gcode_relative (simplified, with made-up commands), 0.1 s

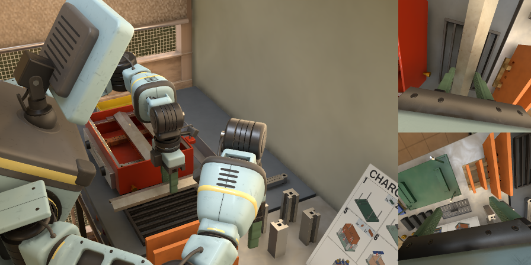R 477 -319 242, 0 0 -100, 0 100 0, 110. L 434 21 114, 1 1 -100, 9 -100 -1, 44. Base. Camera 107 -1007 943, 32 79 -53, 93 -37 0

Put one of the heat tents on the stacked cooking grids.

T2 G91 G1 X0.2 Y-0.1 Z-19.0 A-0.2 B0.2 C-0.2 S33.7
